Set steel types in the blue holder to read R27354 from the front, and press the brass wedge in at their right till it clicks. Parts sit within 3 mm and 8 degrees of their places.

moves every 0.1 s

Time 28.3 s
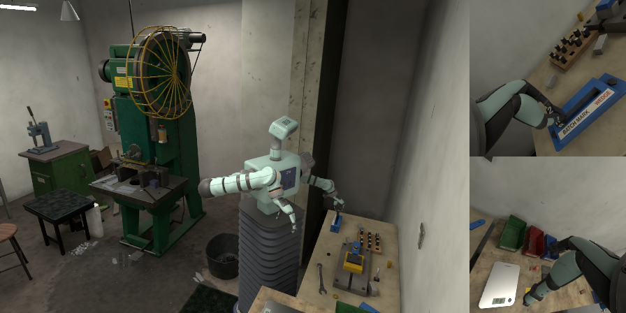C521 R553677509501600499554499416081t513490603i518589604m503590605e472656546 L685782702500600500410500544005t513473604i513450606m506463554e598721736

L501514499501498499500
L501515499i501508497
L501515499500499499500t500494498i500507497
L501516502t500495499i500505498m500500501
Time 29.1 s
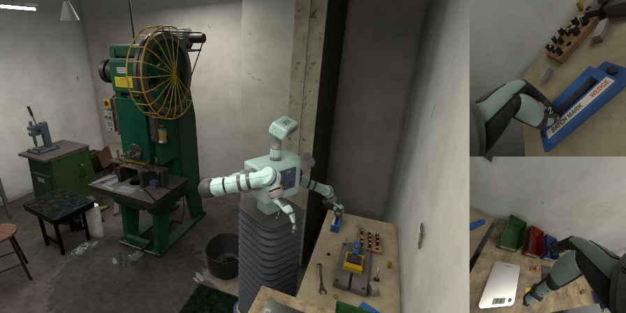C521 R553677509501600499554499416081t513490603i518589604m503590605e472656546 L686793703502600500409502542005t513474605i513450606m505463555e598727732

Lt500492498
Lt500494498i501507498
Li501506498m500500501
Lt501495499
Lm500500502
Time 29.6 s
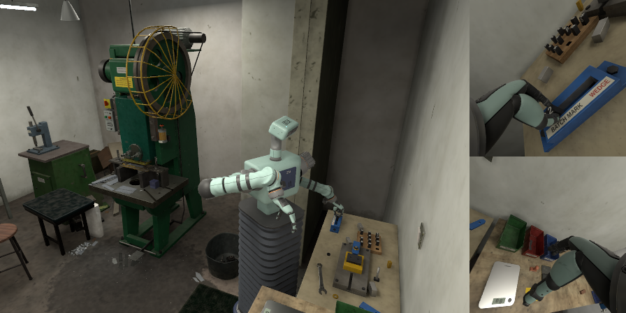C521 R553677509501600499554499416081t513490603i518589604m503590605e472656546 L686793703502600500409502542006t513474604i513450606m506463555e598727732

L500501501t501493498i501507498m500500501
Lt500491498
Lm500500499
Lt500492498
Lt500493498
Lt500495499i501505499
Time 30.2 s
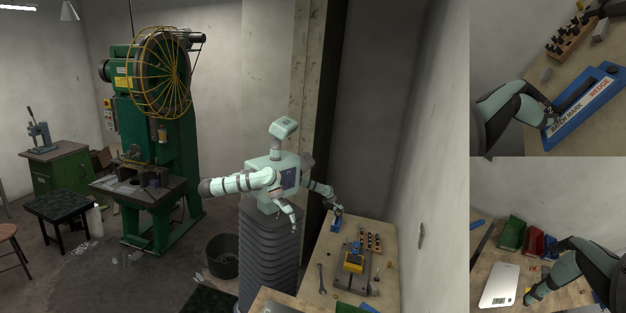C521 R553677509501600499554499416081t513490603i518589604m503590605e472656546 L685793703502600500409502542005t513474605i513449606m506463555e598726732

Lt500498500i500502500
Lt500501500i500499500
Lt500501500
Lt500502500i500498500
Lt500502500i500498500
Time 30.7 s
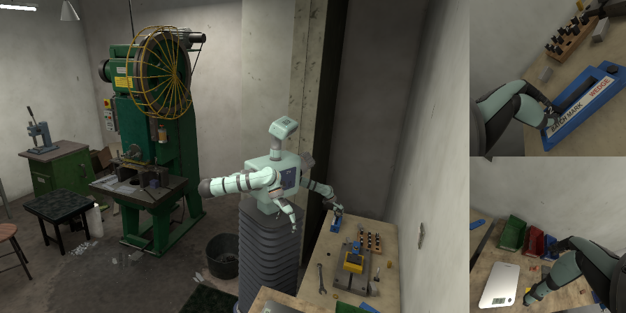C521 R553677509501600499554499416081t513490603i518589604m503590605e472656546 L685793703502600500409502542008t513476605i513447606m506463555e598726732

Lt500504500i500496500
Lt500502500m500500502
hold
Li500499499m500502504
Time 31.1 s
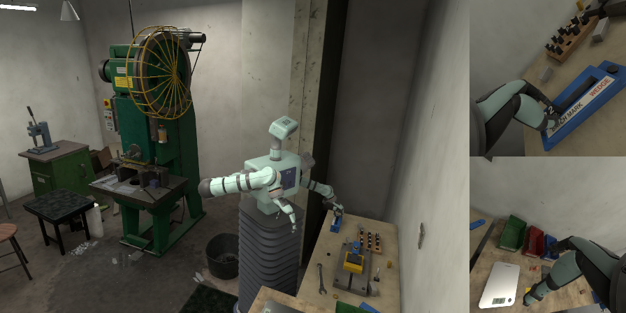C521 R553677509501600499554499416081t513490603i518589604m503590605e472656546 L685793703502600500409502542012t513478605i513444606m506463556e598726732

Lm500502504
hold
L501500500m500499504
L501495500
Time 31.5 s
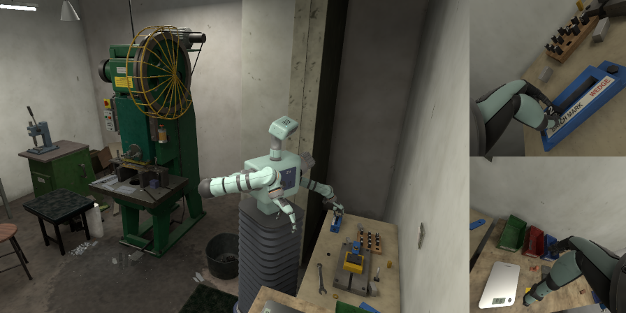C521 R553677509501600499554499416081t513490603i518589604m503590605e472656546 L686792703502600500409502542012t513478605i513444605m506465560e598726732

L501488500m500499501
L502480497500498500500m499499501
L505477493500494500500
L513484485500487500500
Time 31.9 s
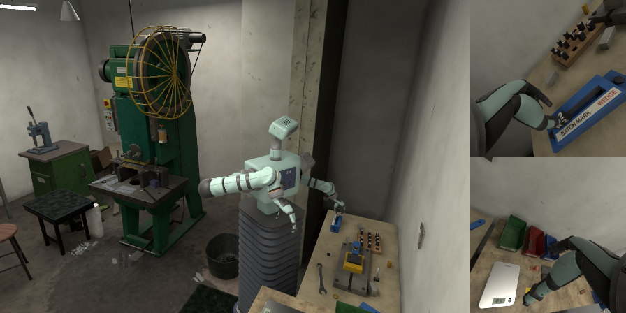C521 R553677509501600499554499416081t513490603i518589604m503590605e472656546 L687784702502600501407501538012t513478605i513443605m505463562e597725733

L522493476500478500500e509539464
L530498467500469501500e521546453
L535500461500463501500e536540451
L538501459501461500500e546534447
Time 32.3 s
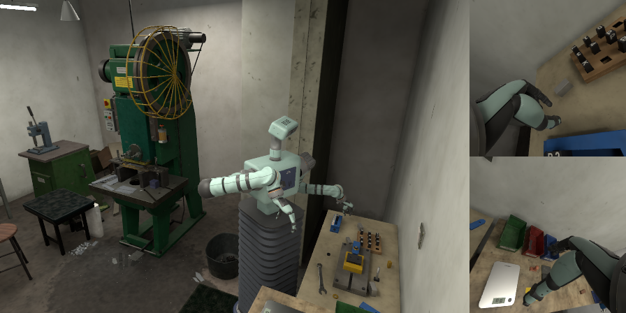C521 R553677509501600499554499416081t513490603i518589604m503590605e472656546 L698782688500600500400500495013t513478605i513443605m505463562e607742715

L539501459501460499500e551528441
L539500459501460499500e552522431
L538499459500460500500e553512422
L537499458500461500500e552500419
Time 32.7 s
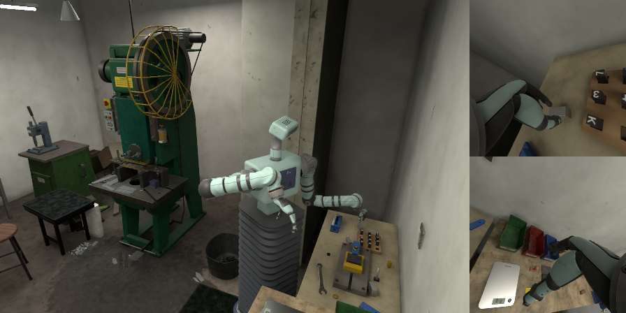C521 R554677509500600499554499416081t513490603i518589604m503590605e472656546 L716782671500600500421500438013t513478605i513443605m505463562e629752686

L536499459501462500500e551487420
L532500463501466500500e546478432
L526500469500472499500e540473448
L518499479500480499500e529477466
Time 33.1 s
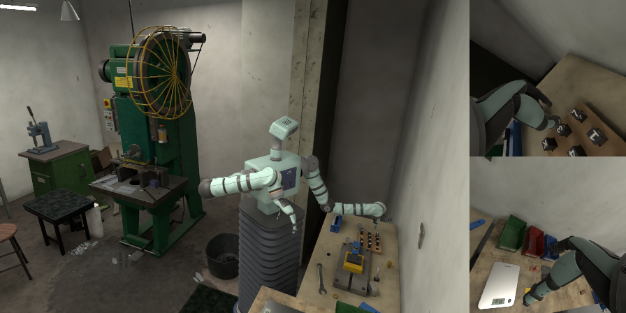C521 R554677508500600500554499416081t513490603i518589604m503590605e472656546 L730781654500600500463500407013t513478605i513443605m505463562e650743656

L510499489500488500500
L504500496500495500500
hold
L499501500
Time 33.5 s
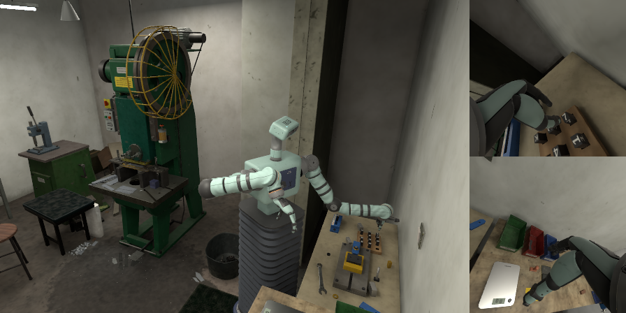C521 R554677509501600500554499416081t513490603i518589604m503590605e471656546 L732781651500600501473501404013t513478605i513443605m505463562e655739651

hold
hold
hold
hold
L499501502
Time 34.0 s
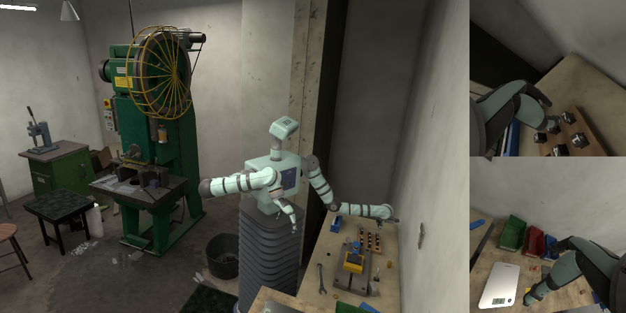C521 R554677509500600500554499416081t513490603i518589604m503590605e472656546 L732781651500600501473501404013t513478605i513443605m505463562e654739651

hold
hold
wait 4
L500508501
L499515500
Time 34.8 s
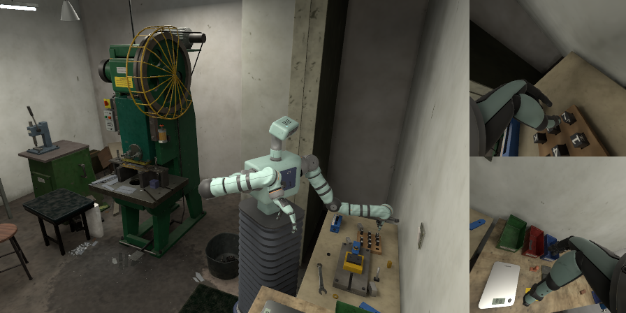C521 R554677509501600500554499416081t513490603i518589604m503590605e472656546 L732782651500600501473501404013t513478605i513443605m505463562e654739651

L499521500499499500500
L499524501
L500521501
L500515500
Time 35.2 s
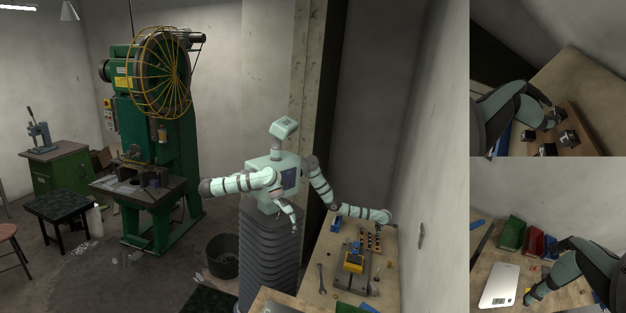C521 R554677509501600500554499416081t513490603i518589604m503590605e472656546 L732791651499600500474500403013t513478605i513443605m505463562e656739653

L500508500
hold
hold
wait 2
Lt500494499i500504500
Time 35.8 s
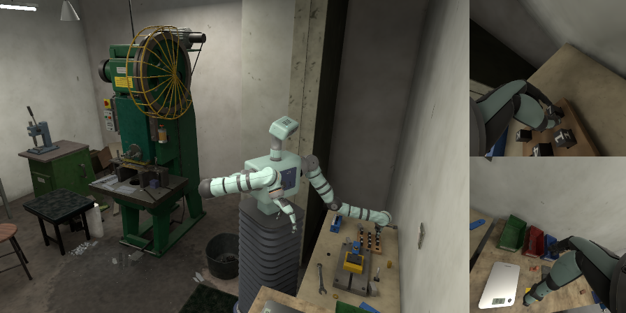C521 R554677509500600500554499416081t513490603i518589604m503590605e472656546 L732793651500600500474500404012t513478605i513443605m505463562e656739653

hold
Lt500494500
Li500504500
Lt500497499i500503499m500500499
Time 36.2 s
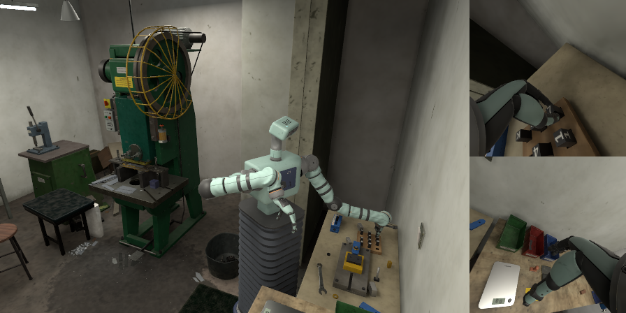C521 R554677509500600500554499416081t513490603i518589604m503590605e472656546 L732793651500600500474500404006t513473605i513447605m505463562e656739653

Lt501492497i501508497m500500497
Lt501488496i501511496
Lm500500497
L499496501t501488496i502511496m500500497
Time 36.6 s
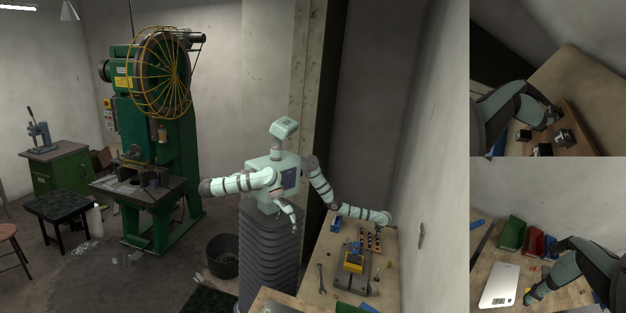C521 R554677509500600500554499416081t513490603i518589604m503590605e472656546 L732793651500600500474500404004t513472604i513448605m505463559e656739653

L499489501
L500480501m500500497
L500471501
L497470503500503500500
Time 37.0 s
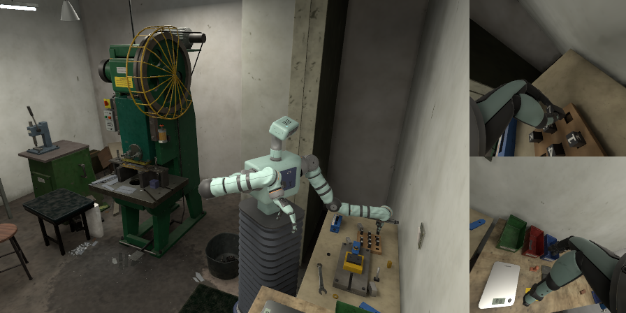C521 R554677509500600500554499416081t513490603i518589604m503590605e472656546 L732783651500600499473499404004t513472604i514448605m505463556e654739651

L493475507500507500500m500500498
L485485516500515500500e479518521
L474497526500525500500e465527543
L465503534500534500500m500499498e453528563
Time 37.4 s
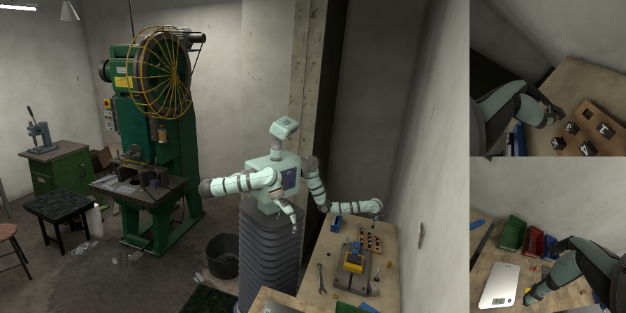C521 R554677509500600500554500416081t513490603i518589604m503590605e472656546 L724777659500600499446500416004t513472604i514448605m505463554e644747661

L459505541500542500500e448518587
L455506544500546500500e446501604
L453506545500548501500
L452506545500548501500
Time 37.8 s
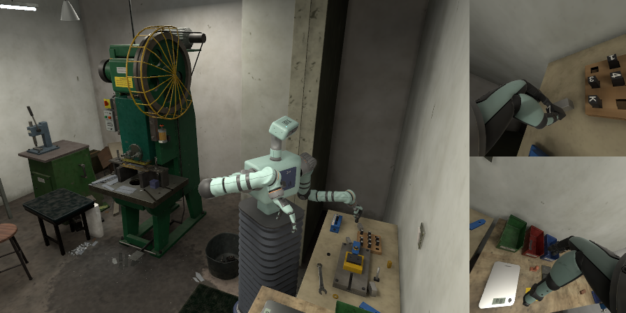C521 R553677509501600500554499416081t513490603i518589604m503590605e472656546 L704779678500600501404501471004t513472604i514448605m505462553e621748703

L453506544499547501500
L457506540499544501500
L463505535499538501500
L472504528499528501500
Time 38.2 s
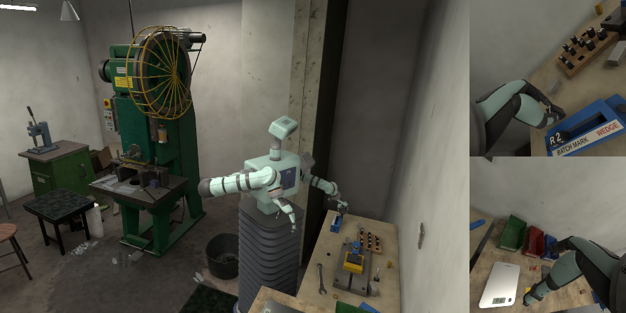C521 R553677509501600499554499416081t513490603i518589604m503590605e472656546 L686781695500600501405500532004t513472604i514448605m505462553e606720738

L483504519499518501500
L492503510499510501500
L497502504
hold
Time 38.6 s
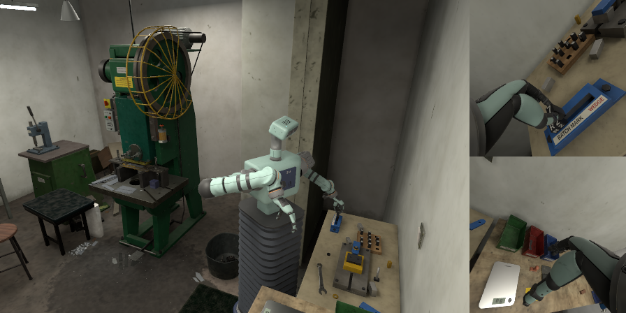C521 R553677509501600499554499416081t513490603i518589604m503590605e472656546 L683781699500600500410500544004t513472604i514448605m505462553e607708745

hold
hold
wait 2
L501501499
hold
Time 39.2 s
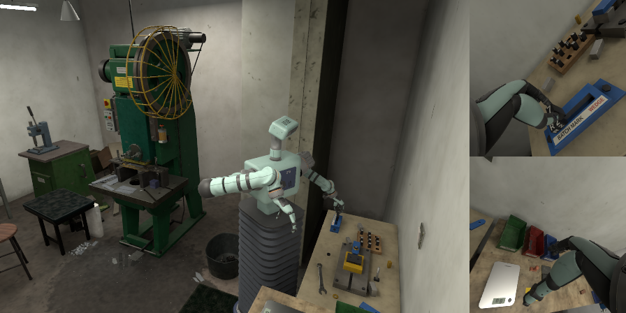C521 R553677509501600499554499416081t513490603i518589604m503590605e472656546 L683781698499600500410500544004t513472604i514448605m505462553e607708745

hold
hold
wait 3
L500506500500499499500
L499512500501498498500
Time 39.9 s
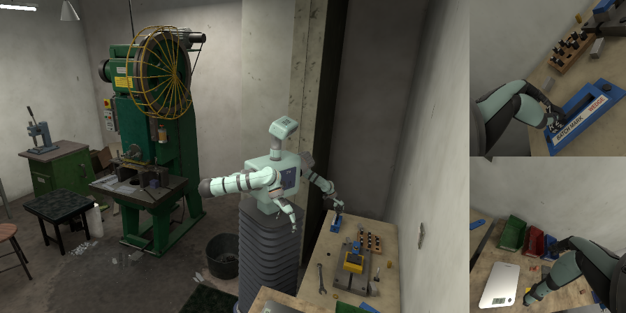C521 R553677509501600499554499416081t513490603i518589604m503590605e472656546 L683783698501600500410501543004t513472604i514448605m505462553e606709745

L499516499501498499500
L500516499501498499500
L500515501
L501515503
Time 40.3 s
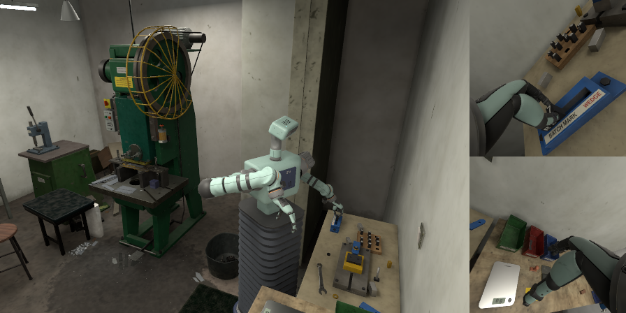C521 R553677509501600499554499416081t513490603i518589604m503590605e472656546 L683790699502600501409501541004t513472604i514448605m505462553e604715742

L501513503
L501509501
L501505500
hold
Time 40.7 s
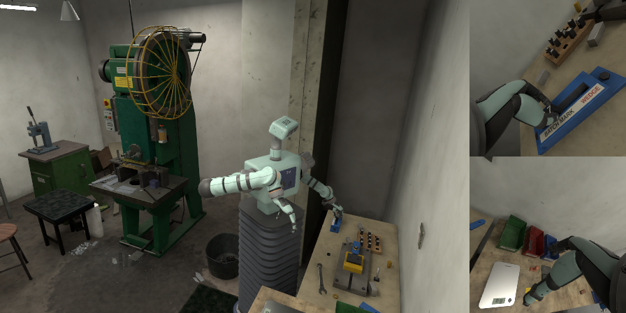C521 R553677509501600499554499416081t513490603i518589604m503590605e472656546 L683793699502600501409501541004t513472604i514448605m505462553e605716741

hold
Lt502491497i501509498
L500501500t500497499i500503499
Lt500501500i500499500
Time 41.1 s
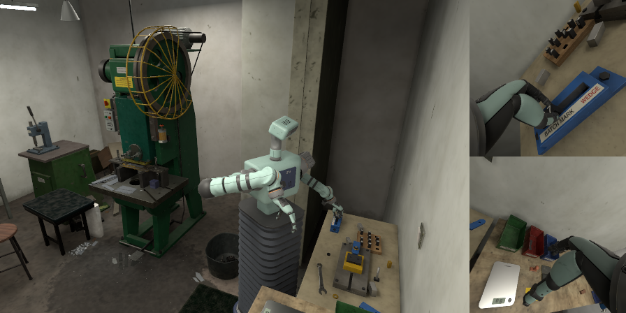C521 R553677509501600499554499416081t513490603i518589604m503590605e472656546 L683793699502600501409501541005t513472604i513447605m505462553e605716741

Lt500501500
Lt500502500i500498500
hold
L500500500
L500495500t500502500m500500501
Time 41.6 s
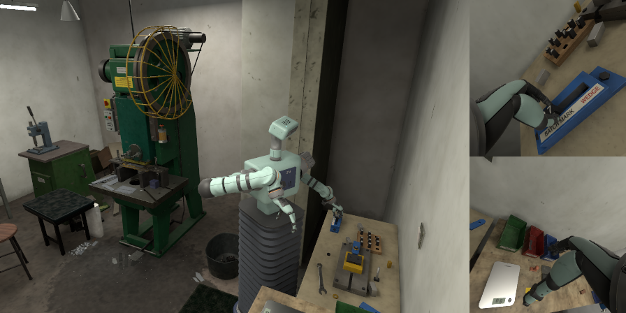C521 R553677509501600499554499416081t513490603i518589604m503590605e472656546 L683793699502600501409501541009t513475604i513445605m505462553e605716741

L501488499t500502500m500501504
L503481497t500502500m500500505
L505477493t500502500i499499500m500502506
L514483484500499501500m500501505
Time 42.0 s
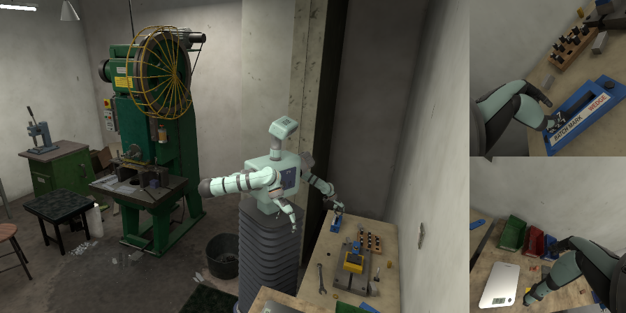C521 R553677509501600499554499416081t513490603i518589604m503590605e472656546 L684784698502600501409501541011t512477604i513445605m505463558e605713743

L523492474m500500502
L530497467500499500500m500500502
L534499462500499500500m500500502
L536500460500499500500m500500502
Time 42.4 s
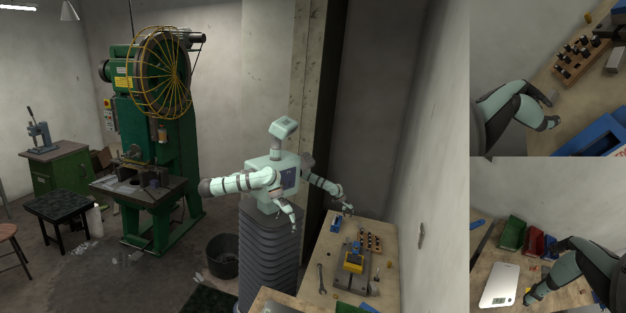C521 R553677509501600499554499416081t513490603i518589604m503590605e472656546 L696782684501600501408500539011t512477604i513444605m505464561e619722737

L536500459500499500500
L535499459500498500500
L533498461
L530499464499499500500
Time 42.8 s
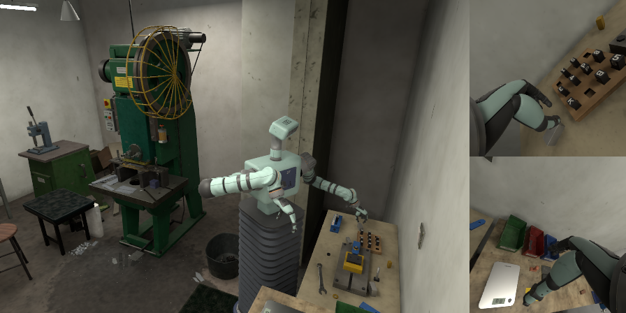C521 R554677509500600499554499416081t513490603i518589604m503590605e472656546 L712781666500600501407500537011t512477604i513444605m505464562e636731724

L527500469
L519499478
L511499487
L505500494
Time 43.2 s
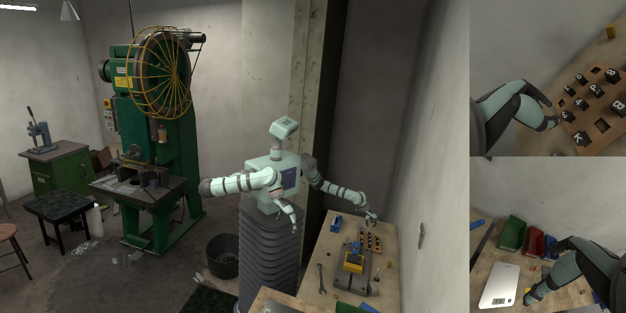C521 R554677509500600500554499416081t513490603i518589604m503590605e472656546 L721781655500600500407500537011t512477604i513444605m505464562e646733715

hold
hold
hold
hold
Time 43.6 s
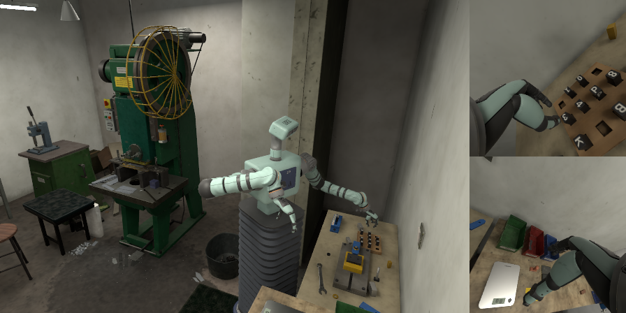C521 R554677509500600500554499416081t513490603i518589604m503590605e472656546 L722781655500600500407500537011t512477604i513444605m505464562e646733714

hold
L499501501
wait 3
L499501501
hold
hold
L500507501500499500500
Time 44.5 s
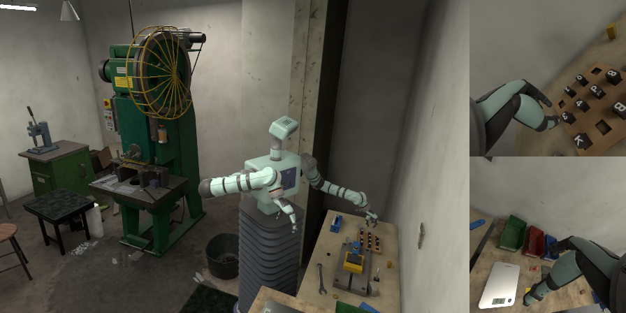C521 R554677509500600500554499416081t513490603i518589604m503590605e472656546 L721781655500600500407500537011t512477604i513444605m505464562e646733714

L500515501
L499521501
L499524501
L500522501
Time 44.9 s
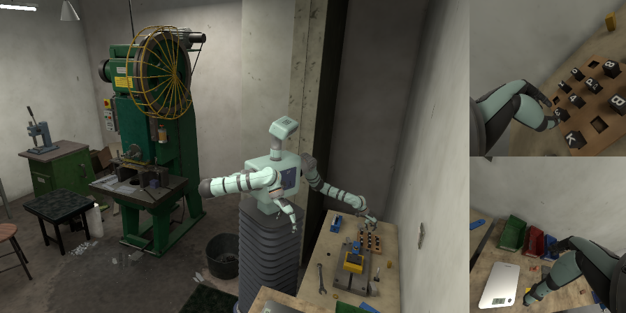C521 R554677509501600500554499416081t513490603i518589604m503590605e472656546 L721789656500600500407500536011t512477604i513444605m505464562e645736712

L499516501
L499508501
hold
hold
Lt500498500i500501500
